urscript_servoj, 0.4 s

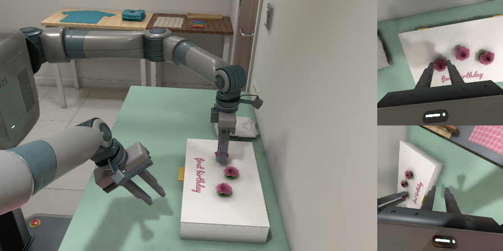R joints 116 54 -123 137 -119 53 -17, 546 -202 110, 47 25 -85, -81 -27 -53, 29. L joints 93 7 -92 61 93 -90 53, 732 10 98, 0 0 -100, 0 -100 0, 43. Torso joints 600. Base. Camera 639 -818 723, -2 84 -54, 100 4 4
servoj([2.0222, 0.9483, -2.1505, 2.3910, -2.0734, 0.9309, -0.3045]) # right
rq_move(198) # right
servoj([1.6241, 0.1266, -1.6069, 1.0578, 1.6235, -1.5692, 0.9285]) # left
rq_move(169) # left
set_torso([0.600])
set_base([0.000, 0.000, 0.0000])

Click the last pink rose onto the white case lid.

servoj([1.6236, 0.1241, -1.6068, 1.0524, 1.6234, -1.5717, 0.9253]) # left
rq_move(170) # left
set_base([0.000, 0.000, 0.0004])
